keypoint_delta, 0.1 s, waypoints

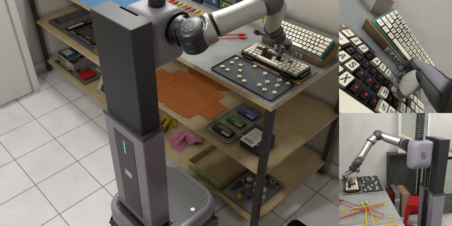R 455 951 1571, 1 100 1, 79 -1 61, 0, tips 15 32 88, 16 47 89, 5 36 62, -8 34 55. Base. Camera 976, -3 62 78, 100 4 0

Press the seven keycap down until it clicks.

R500515500498500496498501496t500499502i500500502m500500500r500500499 B500500500
